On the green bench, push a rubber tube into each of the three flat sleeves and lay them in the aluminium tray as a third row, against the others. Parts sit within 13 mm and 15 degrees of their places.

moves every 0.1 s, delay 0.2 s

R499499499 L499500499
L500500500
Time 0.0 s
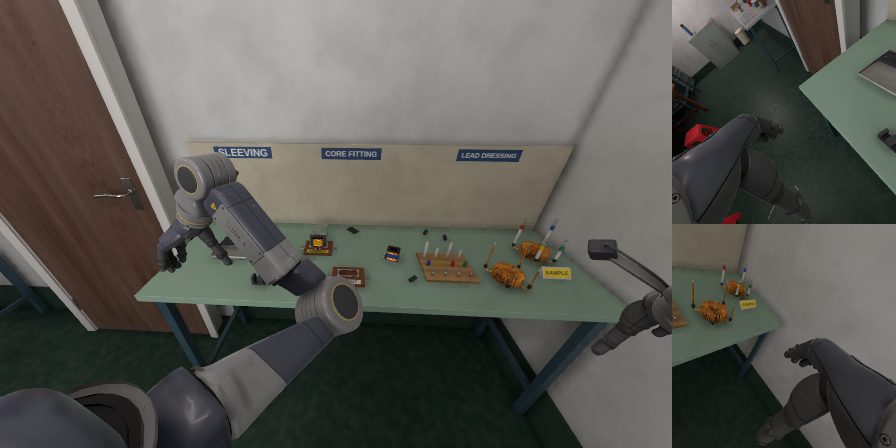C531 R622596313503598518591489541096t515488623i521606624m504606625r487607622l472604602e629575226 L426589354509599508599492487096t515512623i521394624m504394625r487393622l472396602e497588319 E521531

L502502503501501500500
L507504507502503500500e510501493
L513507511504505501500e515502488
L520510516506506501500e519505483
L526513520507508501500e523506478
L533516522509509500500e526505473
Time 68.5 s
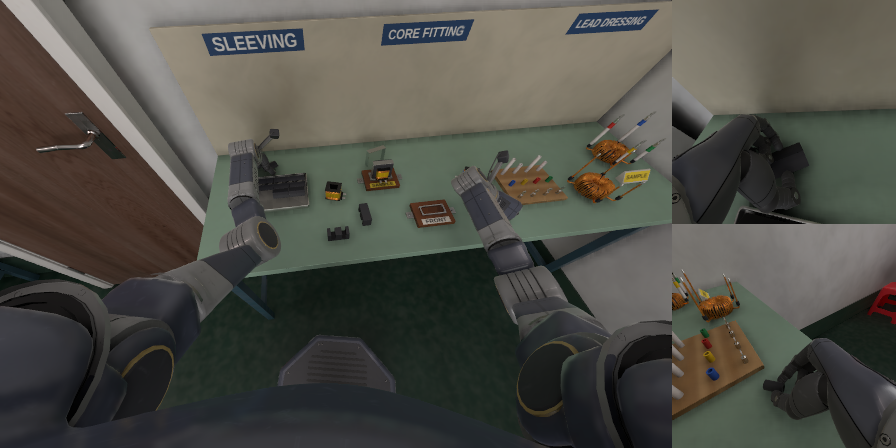C557 R633652364545574550574500433004t515533624i516559626m507544565r490541558l478541552e591614279 L439659413528594520559500419016t517476606i518433607m506456567r490459559l479460553e458610304 E504557

R467474499499488494500m500500502r500501502 L502485496500501500500i500501500m500500501r500499501
R463477498499485493500l501499502 L505483494501504500500l500500501
R461480498499484493500 L507480492503507499500t500499500i500502500
R460481499499483492500t501507498i501493498e500506491 L507480491504508499500t500498500m500500501r500500501l500500501
R460483499499483492500t501508498i501492498r500500499l500501499e501504493 L508481490504509499500i500502500
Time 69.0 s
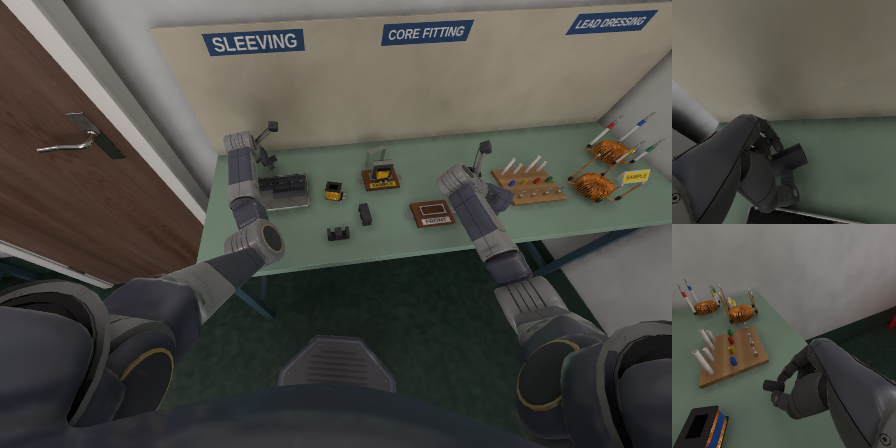C557 R614640364539571559588490453004t515532625i516559626m507544567r490542560l479540554e591618273 L441650410530593521553502415015t517475606i517434607m506456567r490458559l479460554e460612302 E504557

R459485499499484492500t501509497i501492497m500500499r499500498e499503495 L510483489504509499500i500502500
R459485499499484492500t501509497i501491497m500500498l500501498e499503496 L510484489504509499500t500498499i500503499
R458486499499483492500t501507498i501494498r500501498e499502497 L511484488504510499500
R458487499499483493500t501504499i501496499m499500500r500501500e500501499 L511485487504510499500
R458488499499483493500i500496499m500500502r500500501l500499501e500499501 L512486487504509499500
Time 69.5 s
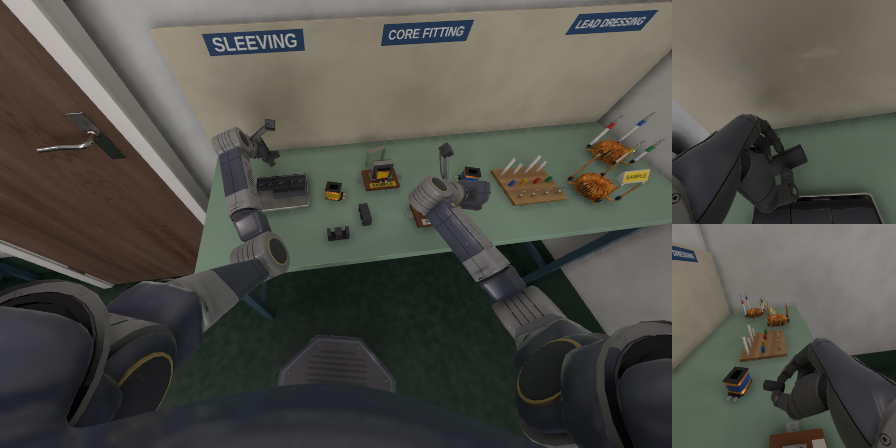C557 R593632364531567567595476480004t515533624i516559626m507545565r490542558l478541552e591620270 L447641405534591522539507408013t517473606i517435608m506456567r490459560l478459554e462616298 E504557

R458489499499483492500r500499502l500499502e500498503 L513487487503509499500m500500501
R458489500499483492500m500499502e500497505 L513487486503510499500
R458489500499483493500e500497507 L513488486504510499500
R458489499499483493500e499496509 L513488486504509499500
R458490499499483492500e499495511 L514489486504509499500
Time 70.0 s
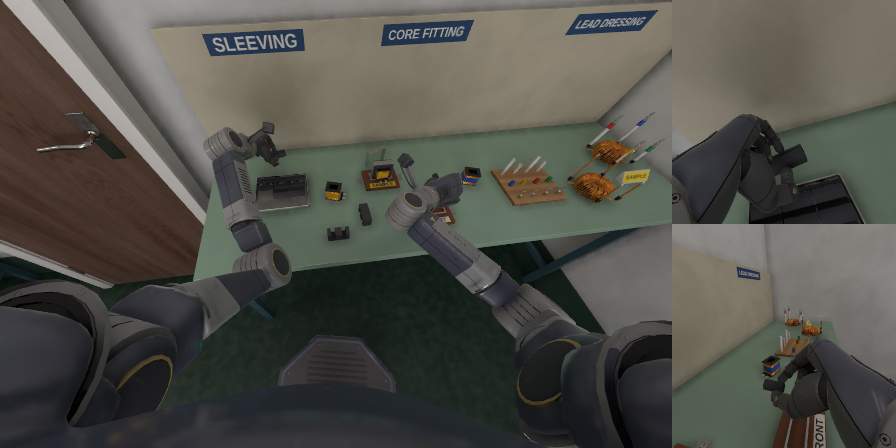C557 R567626365516565574591461515004t516533624i516560626m506544568r490542560l478540554e591619272 L455634397540589522520515403013t517473606i517435608m506456568r490459560l478459554e463620293 E504557

R458490499499483492500e498493512 L514489486504509499500e504503494
R458490500499483493500e497493513 L514490485504509499500
R458491500499483493500e496492515 L514490485504510499500
R457492499499484492500e495492516 L515492485503510499500
R457491500499483492500e494491516 L515491485503509499500
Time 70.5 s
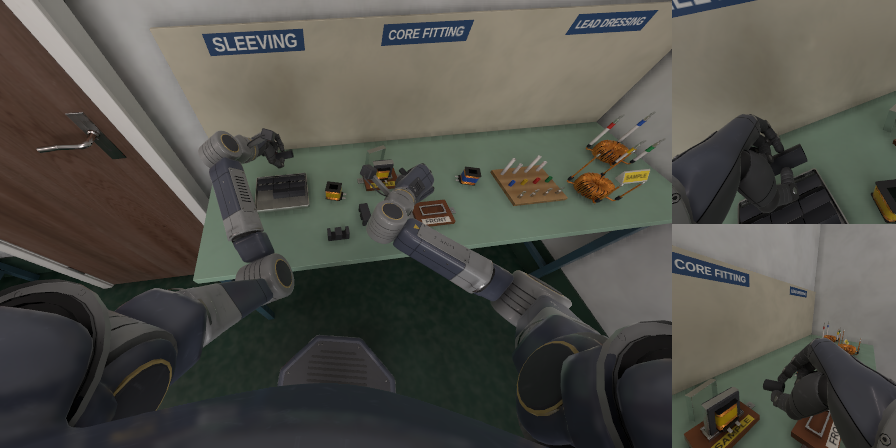C557 R545621365503566575577451540004t516533624i516560626m506544568r490542560l478540554e590615278 L462629391544587521505521402013t517473606i517435608m506456568r490459560l478459554e465623289 E504557

R458491500499483493500e494490517 L514491485504509499500
R458491500499483493500e494489518 L514492485504510499500
R457491500499483493500e492488518 L515492485504510499500
R457491500499483493500e491487518 L516492485504509499500
R458491500499483492500e490486518 L515492485504509499500
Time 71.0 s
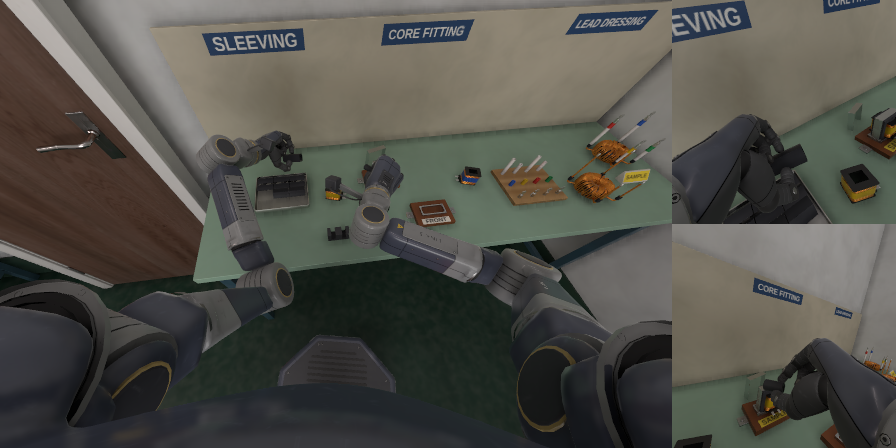C557 R521617365489568572552442563004t516533624i516560626m506543568r490542560l478540554e586610288 L471624383549585519488528405013t517473606i517435608m506456568r490459560l478459554e465625285 E504557

R458491500499483492500e490486518 L515491485504510499500
R459491500499483493500e489485518 L514491485503510499500
R467492499499485494500e494486514 L511493488503508499500
R477493499499487495500t500506499i501493498e498487509 L508494491503507499500
R489496499500492497500t500505499i501494498 L504497495502504500500
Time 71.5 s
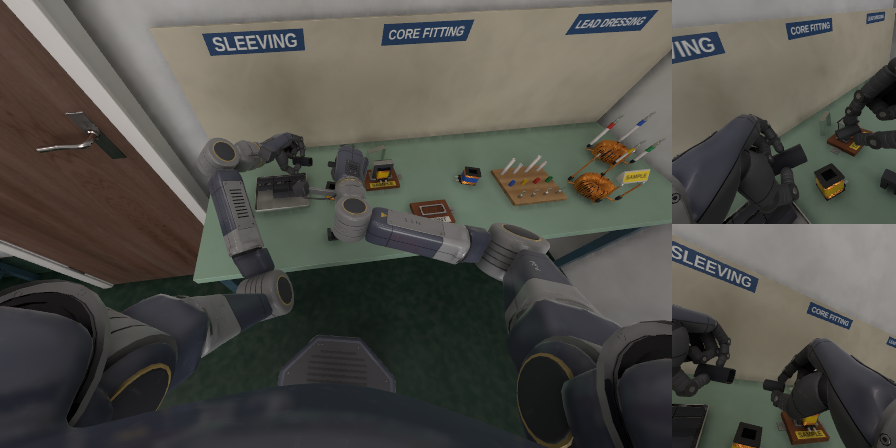C557 R497612365477573565520438576004t516533624i516559626m506543568r490542560l478540554e581602298 L479620375554583516471536411013t517473606i517435608m506456568r490459560l478459554e465627282 E504557

R497498499 L501498498
R500499499500500500500i501495499r500500501
hold
hold
hold
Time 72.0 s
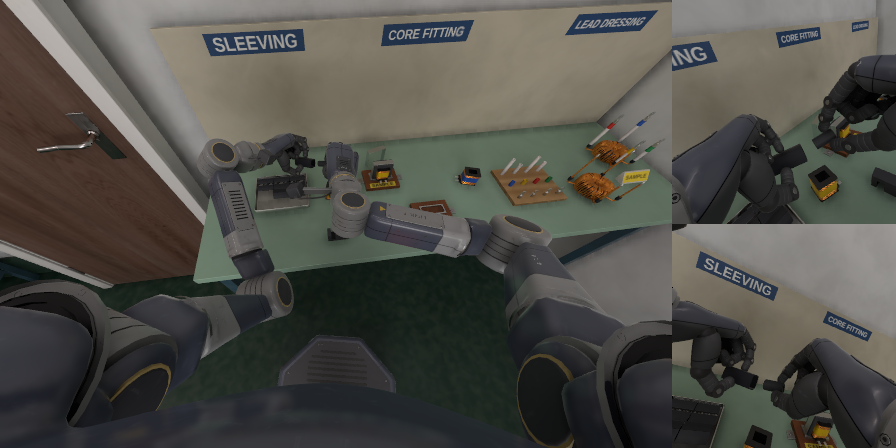C557 R495612366475573563515438577004t516532625i516559626m506544568r490542560l478540554e581600299 L480619374554583516469537412013t517473606i517435608m506456568r490459560l478459554e465627282 E504557

R499502499502501504500
R498504499503501507500
R497505499504501507500
R496504500504501507500
R495503501
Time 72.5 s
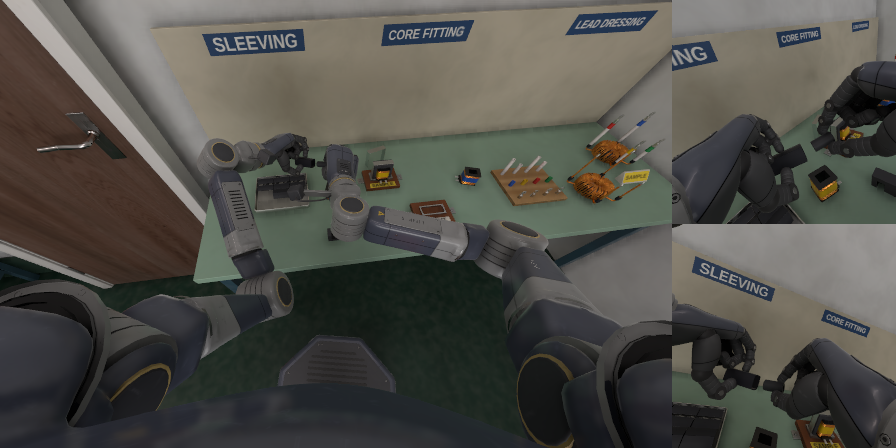C557 R494613366470568567522436574004t516532625i516559626m506544568r490542560l478540554e581604297 L480619374554583516469537412013t517473606i517435608m506456568r490459560l478459554e465627282 E504557

R494501501
R494500502
R494501502
R493501502
R493501502
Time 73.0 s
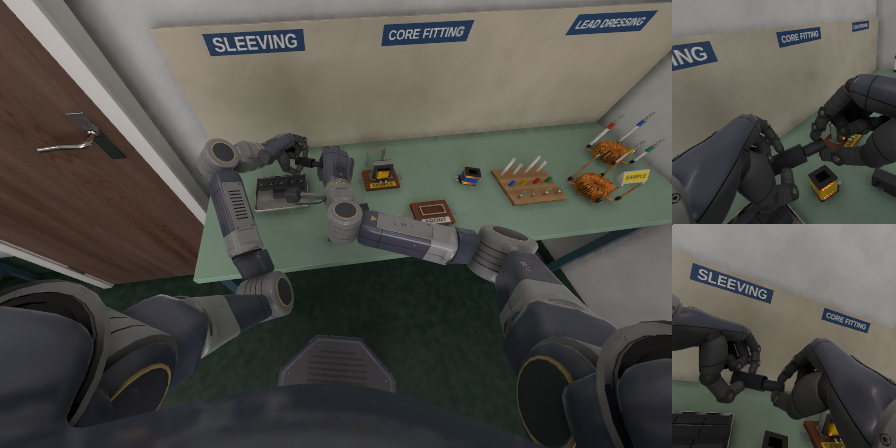C557 R491614367468566568523436573004t516532625i516559626m506544568r490542560l478540554e578605297 L480619374554583516469537412013t517473606i517435608m506456568r490459560l478459554e465627282 E504557

R494500502e495497505
R496500501t501504499i500496499e496497504
Rt500501500i500499500e498499502
Rt500499500i500501500
Rt500498500i500502500
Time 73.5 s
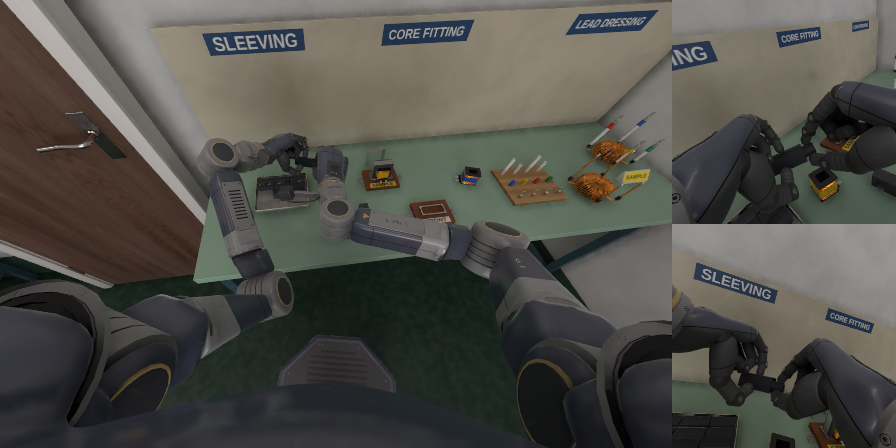C557 R488614368469566568524436573005t516532625i516560626m506544568r490542560l478540554e575604298 L480619374554583516469537412013t517473606i517435608m506456568r490459560l478459554e465627282 E504557

R500499499t500497500i500503500
Rt500496500i500504500
Rt500494500i500508500m500500502r500500502l500500502
Rt500496499i499506499m500501503r500498503l501499503
Rm500501503r500498503
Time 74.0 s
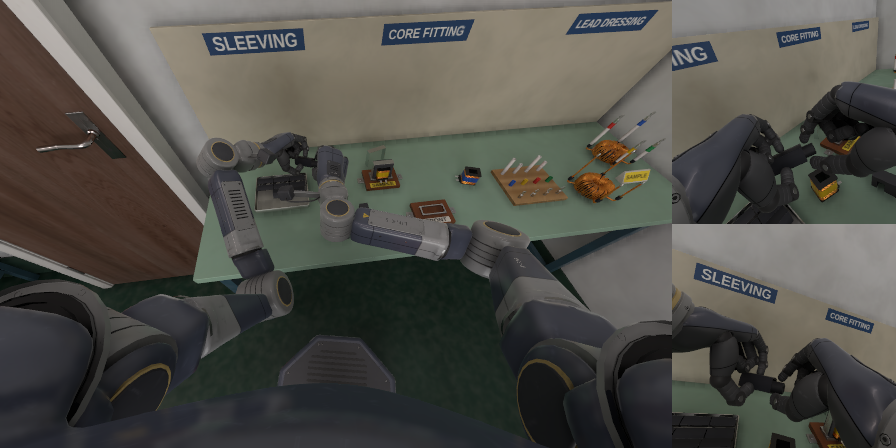C557 R488614369468566568523436573013t515527625i516565626m506544568r490541561l478540555e575604298 L480619374554583516469537412013t517473606i517435608m506456568r490459560l478459554e465627282 E504557

Rm500500502r500499503l501499503
R501499498501500501500m500500502l500500502 Lt501499500i501503499
R505499497502500505500m500500502
R509500494504499509500t500500501m500500502r500500501l500500501
R509502491506499512500i500499500
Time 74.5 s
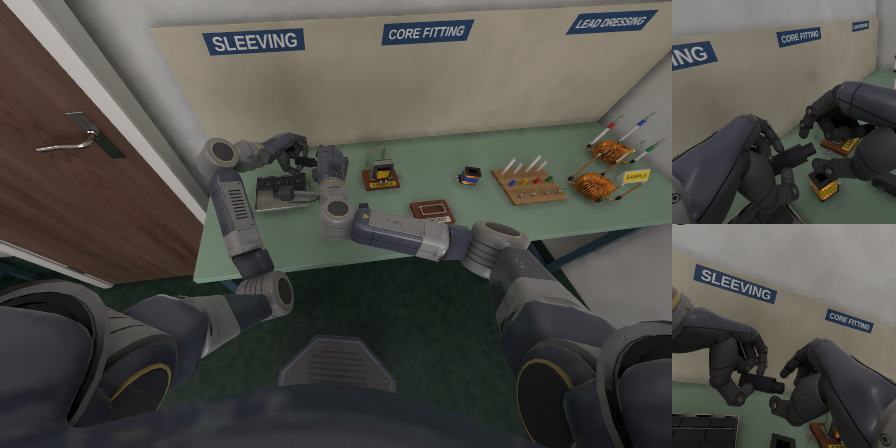C557 R489614368466564569525436572017t515525624i515569625m506544572r490540565l479539559e576605297 L480619374554583516469537412013t518473607i518435608m506456568r490459560l478459554e465627282 E504557

R506505489506499513500e509514482
R502508489506499513500m500500501e505513484
R498509490506499513500 L500500499
R493508496506499513500
R490505502506499511500
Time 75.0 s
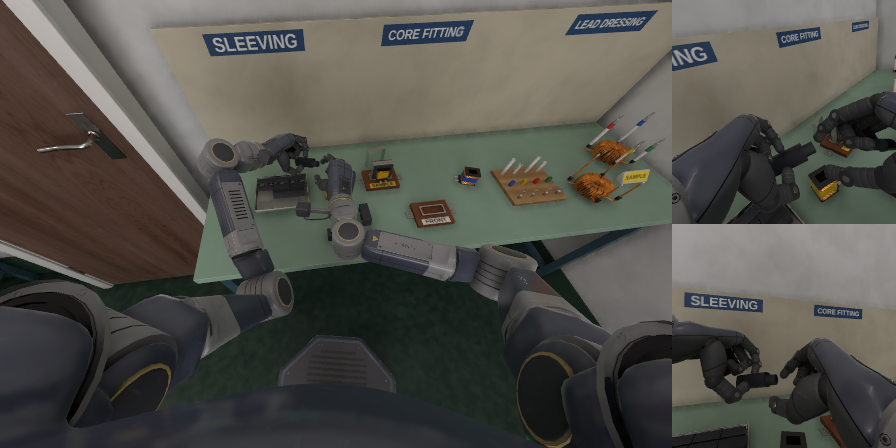C557 R490618363450544574541436565016t515525625i515568625m507544574r490540566l479539560e580614288 L480619374554583516469537412012t518473607i518435608m506456568r490459560l478459554e465627282 E504557

R489503504503499507500
R489502504
R491502503
R493501502
R496500501
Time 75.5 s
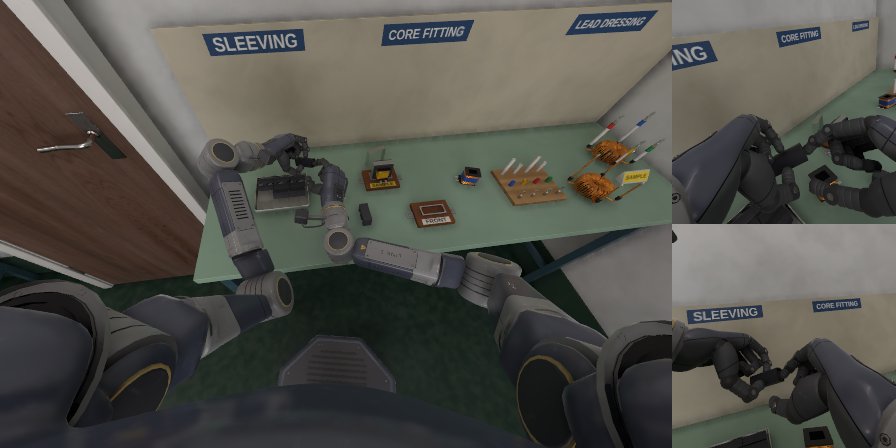C557 R484619366446537576546438563016t515525625i515568625m507544574r490540566l479539560e575616288 L480619374554583516469537412012t518473607i518435608m506456568r490459560l478459554e465627282 E504557

R498499500
R499500500
hold
hold
hold
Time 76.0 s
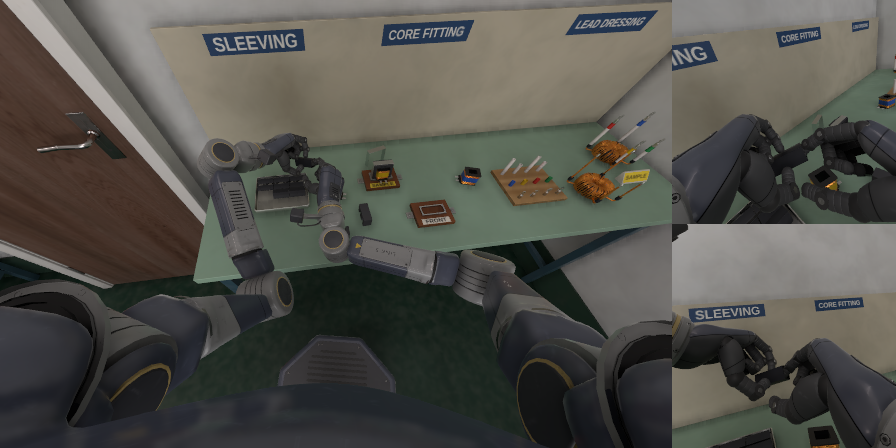C557 R483619366446537576546438563016t515525625i515568625m507544574r490540566l479539560e573616289 L480619374554583516469537412012t518473607i518435608m506456568r490459560l478459554e465627282 E504557

R507497496 L499500500
R515496492e514500494 L495501501
R519495490e518500492 L485505500499495503500
R522494488e520501489 L475511499498489505500
R527493485e526500484 L464517499498486507500
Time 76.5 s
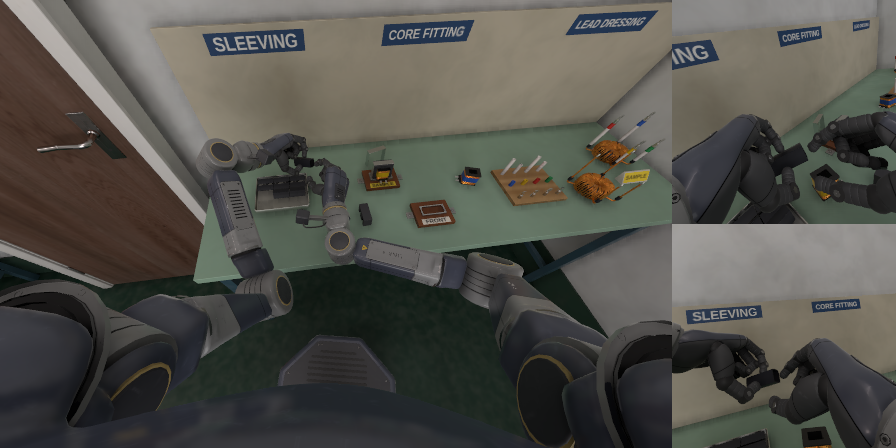C557 R490618363446537576546438563016t515525625i515568625m507544574r490540566l479539560e578616286 L475621375551584517473535410012t518473607i518435608m506456568r490459560l478459554e464627282 E504557

R531493484e529498481 L457521499498485508500
R527494486e525497483 L455523499499484507500
R519495490 L455526499499484507500
R509497495 L458531499498484508500
L464534500498485508500
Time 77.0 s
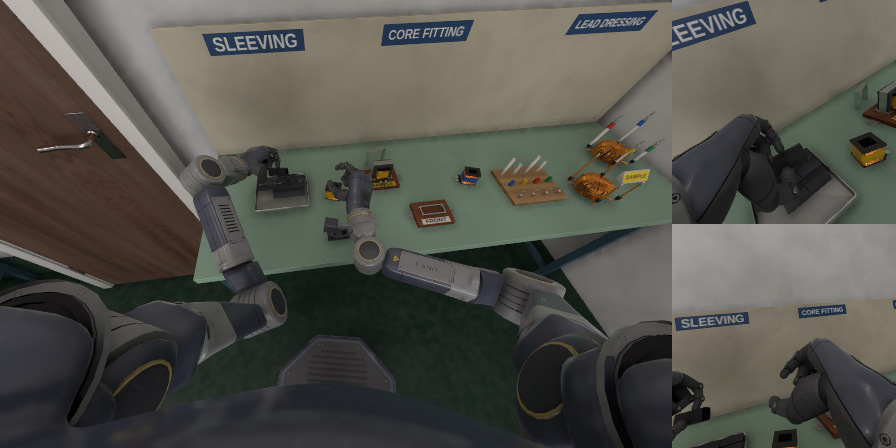C557 R503615357446537576546438563016t515525625i515568625m507544574r490540566l479539560e592615278 L450635375532591527496530405012t518473607i518435608m506456568r490459560l478459554e460631276 E504557

L474530500498486507500t499498499i500503499
L485523499499488506500i500504499m500500499
R501499499 L495513499499493504500t499497499m500500498r500500499
Lt499499499i500503499m500500499
Lr499500500
